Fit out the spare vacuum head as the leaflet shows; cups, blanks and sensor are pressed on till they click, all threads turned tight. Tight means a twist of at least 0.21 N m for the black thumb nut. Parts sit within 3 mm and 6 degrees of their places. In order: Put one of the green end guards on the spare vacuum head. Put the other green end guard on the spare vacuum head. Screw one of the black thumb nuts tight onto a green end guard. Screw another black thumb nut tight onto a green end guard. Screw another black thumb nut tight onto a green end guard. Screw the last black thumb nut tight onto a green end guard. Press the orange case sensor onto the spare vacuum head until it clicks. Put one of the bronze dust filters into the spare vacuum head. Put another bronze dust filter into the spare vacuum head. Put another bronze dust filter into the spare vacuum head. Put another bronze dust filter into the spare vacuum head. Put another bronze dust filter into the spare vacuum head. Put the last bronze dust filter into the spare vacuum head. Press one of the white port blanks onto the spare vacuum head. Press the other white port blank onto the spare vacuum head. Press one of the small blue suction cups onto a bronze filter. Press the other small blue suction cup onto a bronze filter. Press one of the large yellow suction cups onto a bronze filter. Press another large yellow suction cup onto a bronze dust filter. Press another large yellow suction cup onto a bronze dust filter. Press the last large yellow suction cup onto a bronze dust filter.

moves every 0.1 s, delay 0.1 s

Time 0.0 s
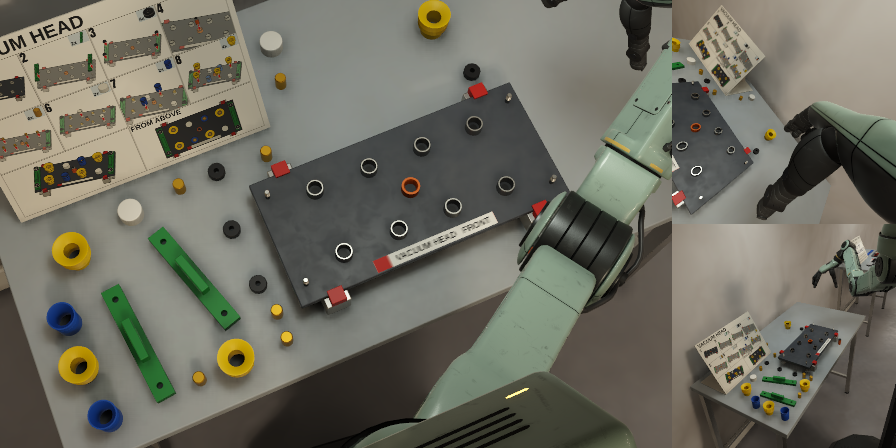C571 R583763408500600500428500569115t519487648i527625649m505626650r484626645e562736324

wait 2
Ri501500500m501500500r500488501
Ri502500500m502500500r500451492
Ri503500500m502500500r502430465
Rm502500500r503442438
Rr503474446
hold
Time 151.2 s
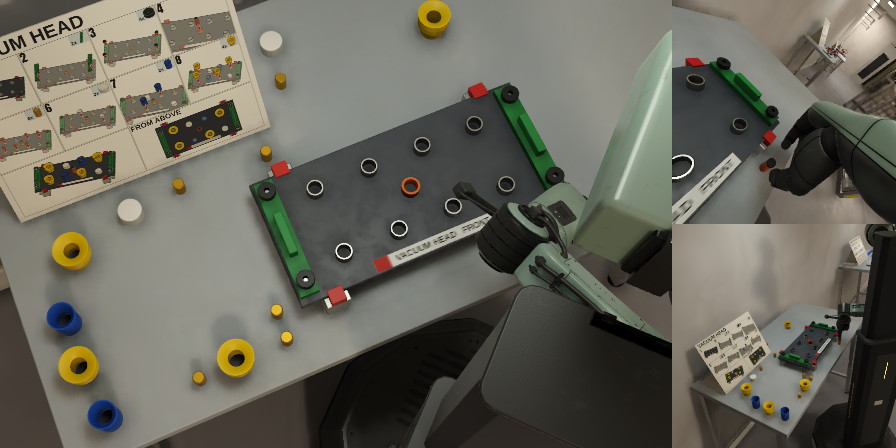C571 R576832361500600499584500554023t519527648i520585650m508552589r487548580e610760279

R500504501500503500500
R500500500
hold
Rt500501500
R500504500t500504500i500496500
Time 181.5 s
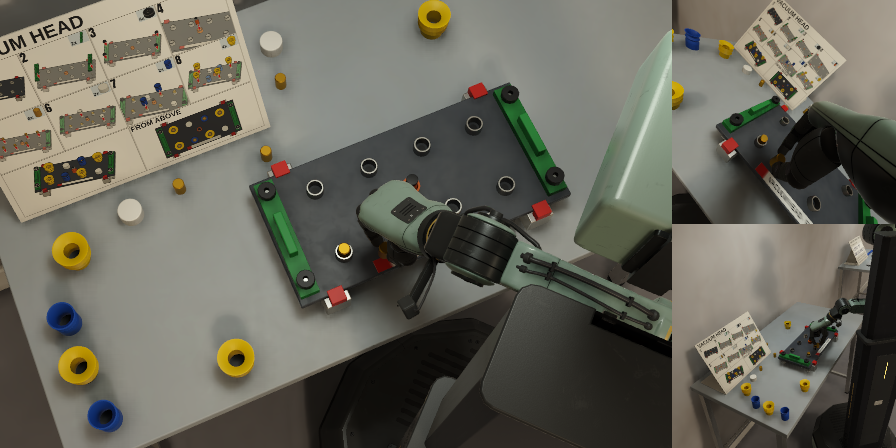C571 R520817354499600500440500580005t519538648i521570650m508555575r486552567e620760294

R531501525500519499500
R531502525501519499500
R530503524501519499500
R529506524501518499500
R527510522501517499500
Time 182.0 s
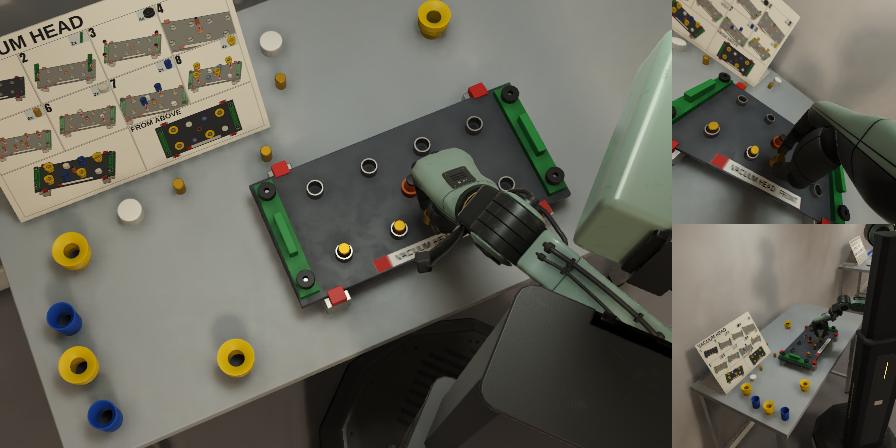C571 R537818367499600499471500596005t519538648i521570650m508555575r486552567e611759279

R519513516501514499500
R511514509501509499500
R505510504
hold
R500500500500501500500
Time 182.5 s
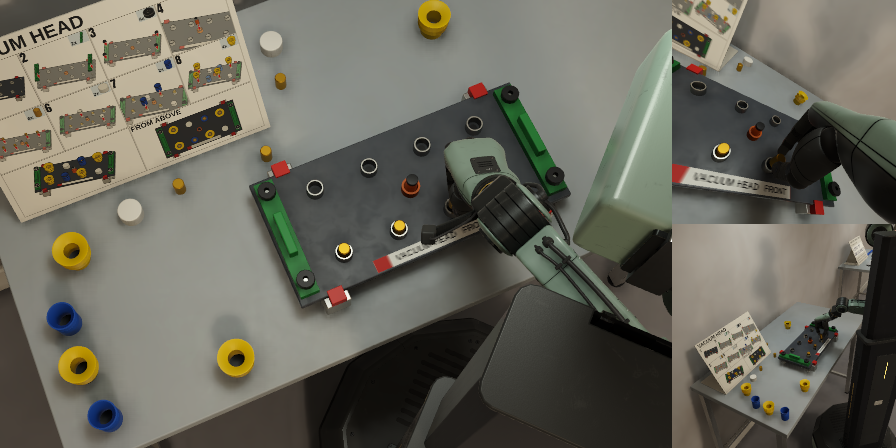C571 R545823373500600500489500599005t519538648i521570650m508555575r486552567e607760277

hold
hold
R500502501
R500505501
R500506500
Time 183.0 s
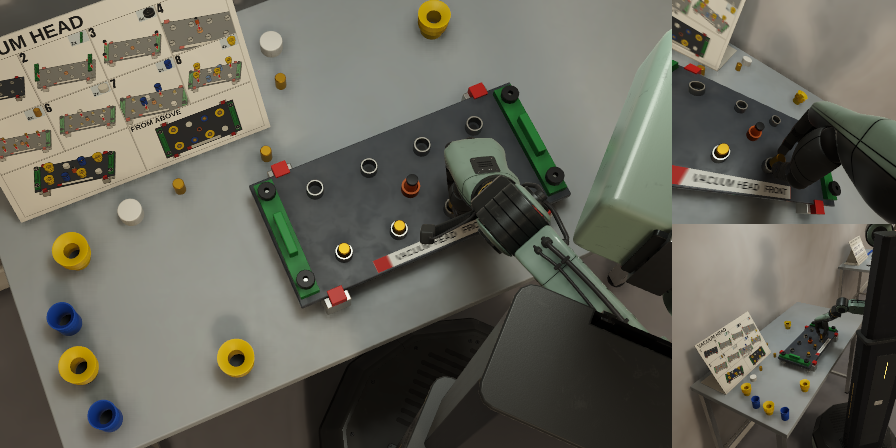C571 R544824373500600500490500599005t519538648i521570650m508555575r486552567e607760278

R500506500
R500507500
R500508500
R500507500
R500506500
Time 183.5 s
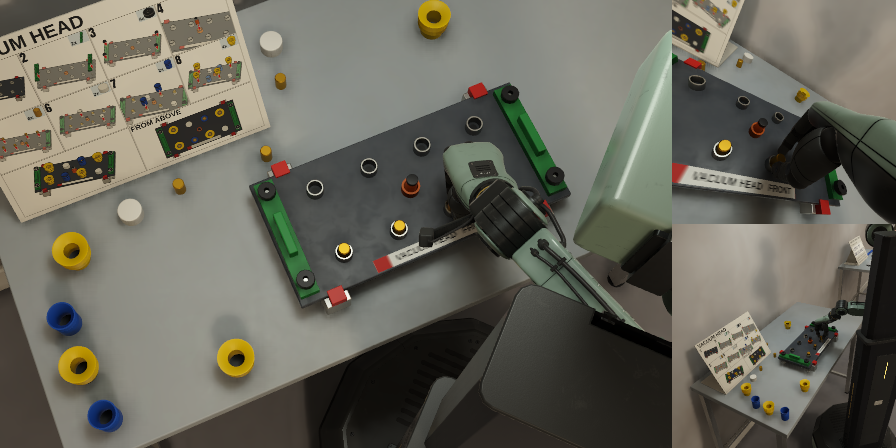C571 R544828373500600500490500599005t519538648i521570650m508555575r486552567e607760278

R500504500
R500502500
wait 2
R500501500t501506498i501494498
Rt501500500i500499500
Rt500499500i500501500
hold
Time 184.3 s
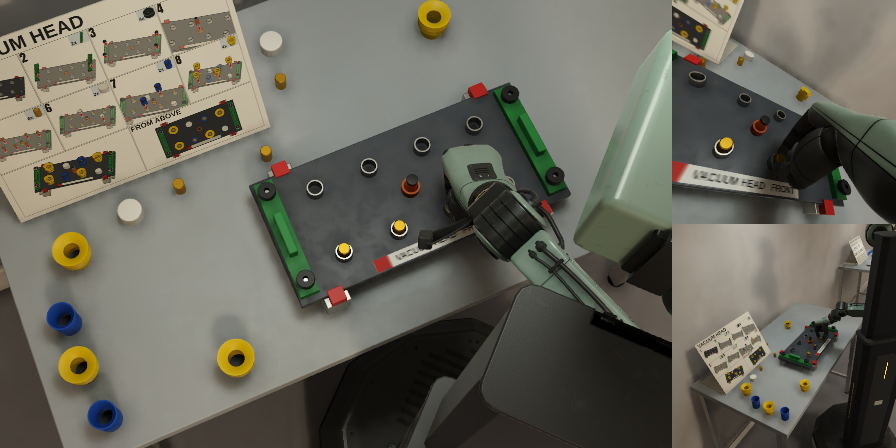C571 R544830373500600500490500599008t519536648i521571650m508555575r486552567e607760278

Rt500499500i500501500
Rt500499500i500501500
R500499500t500495500i499505500m500500501r500500501
R500497500t500492500i498512499m500500502r500498505
R500487500500499500500t500490500i498513500m500499505r500497508
R497478500500498499500t500494500m500498509r500497508
R482475502500495499500t500498500m499500507r500499506
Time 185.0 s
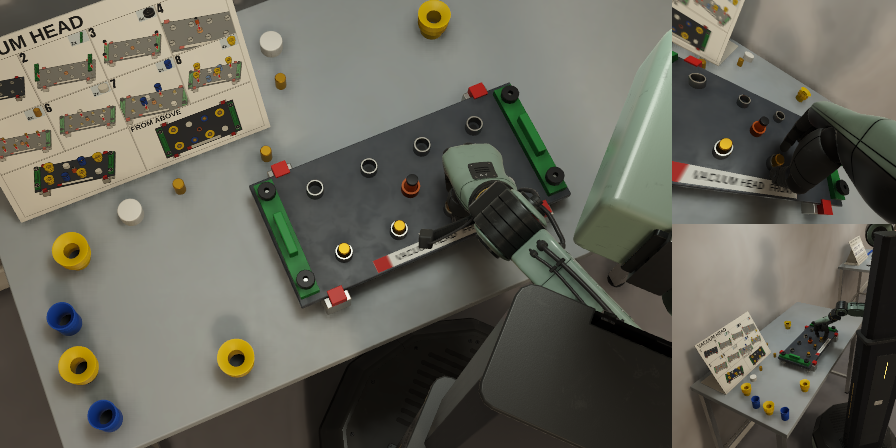C571 R544826373500600500489500599023t519527648i520584650m508554579r487549574e607760278

R466478504500492500500m500500504r500500504
R455486506500491500500m500500503
R449493506499490500500m500500503
R447498506499490500500r500500501
R447499505500490500500m500500502
